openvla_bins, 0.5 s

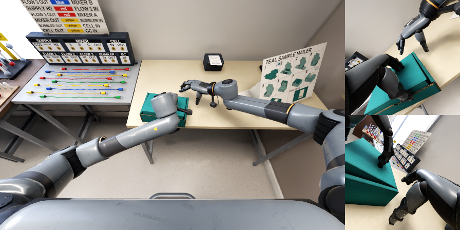R 94 -106 749, -32 34 88, -75 -67 -1, 96, tips 17 -13 122, 29 102 125, 6 107 125, -18 106 121. L 1 -27 663, 1 50 87, -11 86 -49, 75, tips 17 -3 125, 28 -93 125, 6 -97 124, -17 -93 121. Base. Head 0 55. Camera 1483, 0 -57 -82

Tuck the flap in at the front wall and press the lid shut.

165 137 89 147 135 171 234 128 132 129 128 124 129 128 124 128 128 124 128 124 131 129 126 129 127 175 127 128 128 128 129 127 128 130 128 128 129 128 128 128 128 128 128
